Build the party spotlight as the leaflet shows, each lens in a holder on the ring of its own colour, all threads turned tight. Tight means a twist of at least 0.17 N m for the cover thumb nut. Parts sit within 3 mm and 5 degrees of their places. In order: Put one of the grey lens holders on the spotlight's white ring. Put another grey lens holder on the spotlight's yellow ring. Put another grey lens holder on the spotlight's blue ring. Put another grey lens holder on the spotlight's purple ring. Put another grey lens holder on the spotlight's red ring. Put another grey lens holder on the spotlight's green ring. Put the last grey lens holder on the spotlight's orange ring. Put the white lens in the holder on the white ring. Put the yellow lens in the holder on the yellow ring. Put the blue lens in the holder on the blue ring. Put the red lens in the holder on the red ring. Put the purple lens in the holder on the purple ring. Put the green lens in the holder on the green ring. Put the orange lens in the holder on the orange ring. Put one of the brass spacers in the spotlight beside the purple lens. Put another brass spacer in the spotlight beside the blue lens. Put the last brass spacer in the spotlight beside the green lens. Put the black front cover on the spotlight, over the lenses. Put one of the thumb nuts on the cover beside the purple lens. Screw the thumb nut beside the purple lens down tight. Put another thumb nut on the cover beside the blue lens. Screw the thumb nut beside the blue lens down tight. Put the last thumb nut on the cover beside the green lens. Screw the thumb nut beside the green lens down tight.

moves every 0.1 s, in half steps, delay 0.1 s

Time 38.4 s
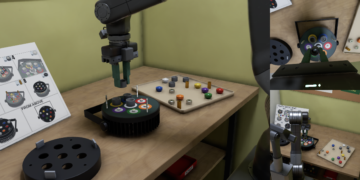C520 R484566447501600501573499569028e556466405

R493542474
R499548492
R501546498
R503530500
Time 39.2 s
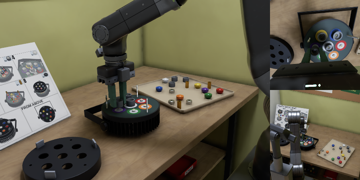C520 R483578441500600500573500569028e551468406

hold
hold
R504502501
R503508502
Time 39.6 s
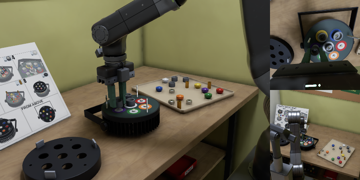C520 R482578442500600500573500569028e551468406

R502512501
R503512500
R503510500
R501508498
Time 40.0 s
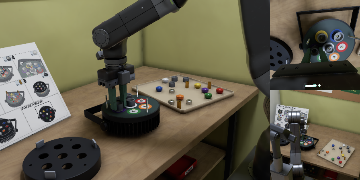C520 R483581442500600501573500569028e549468406

hold
hold
R501500498500500500512
hold
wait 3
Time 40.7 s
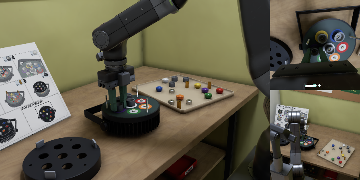C520 R483581442500600501573499569034e549469406

hold
R502486501
R502462501
R505438507
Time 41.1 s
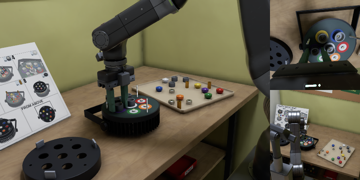C520 R482580442500600501573499569040e551468406

R515420517
R526428541
R542462569500498500500
R552488589
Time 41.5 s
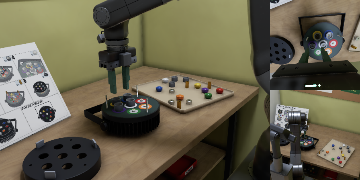C520 R486565448500600501573500569040e559465407

R555498595500498500500
R554500593
R555502592501498498500
R555504592501496498500
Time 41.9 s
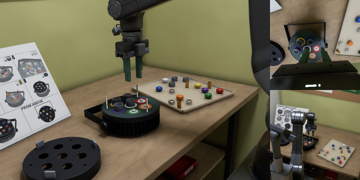C520 R498565469500600500572500570040e560466414

R555508592
R555512592500498500500
R552516592
R553520591501498498500
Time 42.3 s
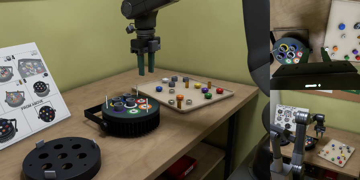C520 R510567489500600499570501571040e560468425

R553522591
R553522591503498500500
R553522588502496501500
R553522588
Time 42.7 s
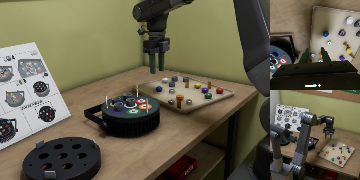C520 R521572510500600500569500573040e559473437

R552520589501498498500
R551522587501498498500
R550524582
R539530567502498501500
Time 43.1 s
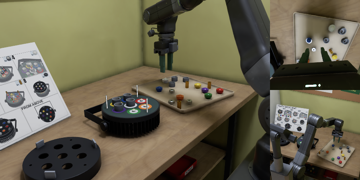C520 R532577529500600499567500574040e560481452

R523538539
R510534516
R503520502
R501506498
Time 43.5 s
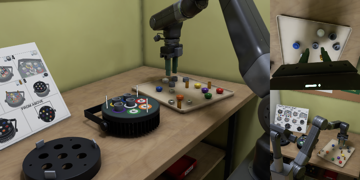C520 R537585538500600500567500574040e560485457

hold
hold
R501518496
R504538495
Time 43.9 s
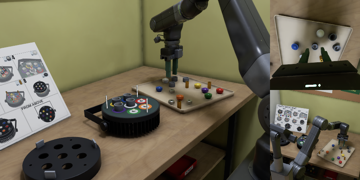C520 R537585538500600500567500574040e560485458

R504548495
R504544495
R504530495
R502512497
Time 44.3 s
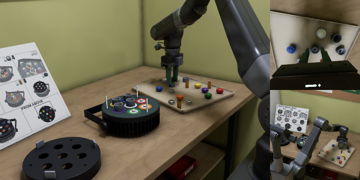C520 R538596537500600500567500574040e558488461

R500502497
hold
hold
hold
R501498498501500498460
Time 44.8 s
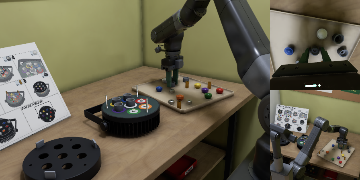C520 R538597537500600500567500574040e558488461

hold
R500498497500500500500
hold
hold
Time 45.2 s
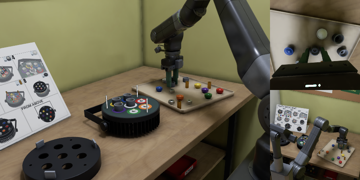C520 R538597537500600500567500574029e558488461

hold
R501486498
R501466498
R497442490
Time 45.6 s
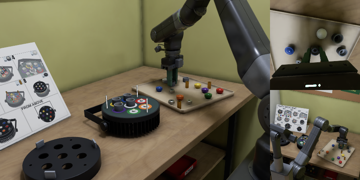C520 R538593537500600500567500574029e559487460

R492424478
R481424460
R470440435500502500500
R460456418500504500500
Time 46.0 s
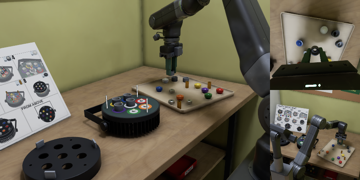C520 R534579529500600501567500574029e561479449

R460464412
R461468411500502500500
R461468411
R460468412497504500500
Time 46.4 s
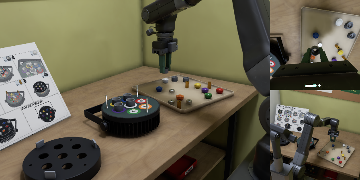C520 R525571509500600501569499573029e562471434

R460470412
R461474411500502500500
R461476408500502500500
R460482409499504502500
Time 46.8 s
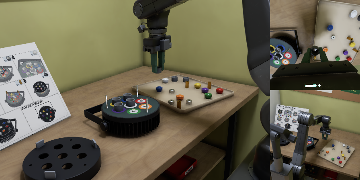C520 R516566490501600501570499571029e564466422

R460490409
R460494409499502502500
R458498408500502500500
R462504416498502499500
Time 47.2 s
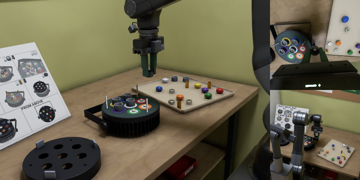C520 R507564470500600501572499569029e565464412

R469512430497502500500
R480524451499502502500
R488536473
R497546488
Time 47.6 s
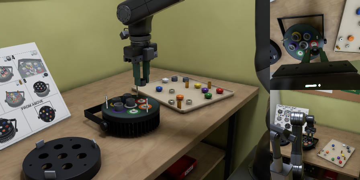C520 R501570459500600501573499568029e564464409

R500546497
R501536498
R500520500
R503508500
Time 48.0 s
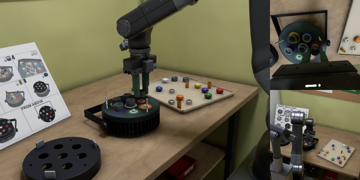C520 R501578458500600500573500569029e560465411

hold
hold
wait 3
R502500501
hold
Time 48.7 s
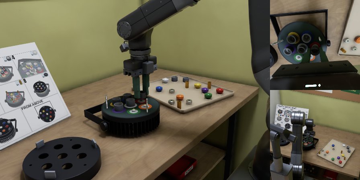C520 R501578459500600500573500569029e560465411

hold
hold
R503504500
R503508500
R501510498
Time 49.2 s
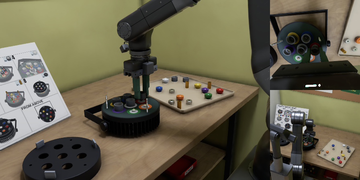C520 R501579459500600500573500569029e559466411

R501510498
R500510500
R501508498
hold
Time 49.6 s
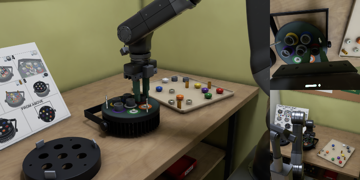C520 R501581459500600500573500569029e558466412

hold
R503500500500500500511
hold
hold
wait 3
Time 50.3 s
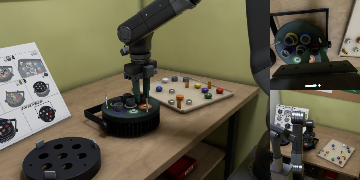C520 R501582459500600500573500569040e558466412

R500486500
R500464500
R503440505
R510420516
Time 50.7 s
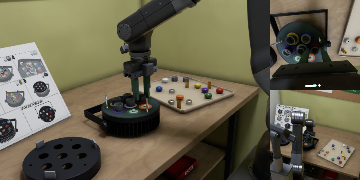C520 R501576459500600500573500569040e561465410

R519430540
R531462570500498500500
R539488592
R543498598500498500500
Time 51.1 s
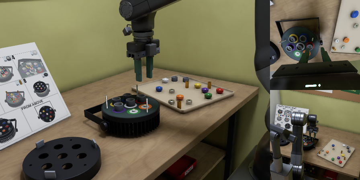C520 R506565470500600500572500569040e565464414

R543504598
R541506596501498498500
R542510595501496498500
R542514595
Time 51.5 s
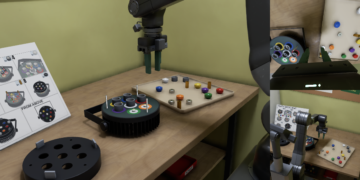C520 R515566492500600500571500570040e562468425

R542516595
R541518593501498498500
R541518593
R541520593502498501500
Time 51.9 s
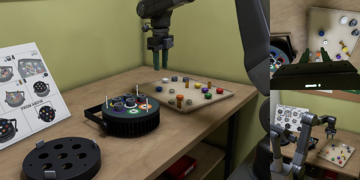C520 R524570513501600500570500572040e560474439

R541518593502496501500
R541518593
R541518593
R542518592501498498500
